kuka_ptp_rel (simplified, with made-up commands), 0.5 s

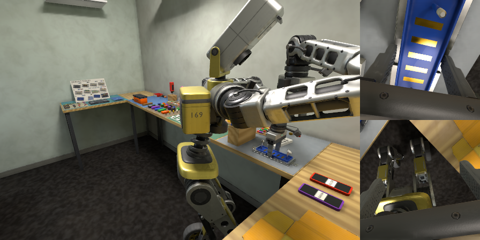R joints 115 50 -72 134 -51 103 -88, 240 -160 310, 0 0 -100, 0 -100 0, 110. L joints 89 24 -112 111 -99 71 32, 351 60 20, -1 1 -100, -84 -55 0, 66. Torso joints 394. Base. Camera -160 -718 498, 4 94 -33, 100 -6 -4

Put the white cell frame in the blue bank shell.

L: PTP_REL {A1 2.13, A2 1.29, A3 1.80, A4 1.03, A5 2.76, A6 1.95, A7 1.25}
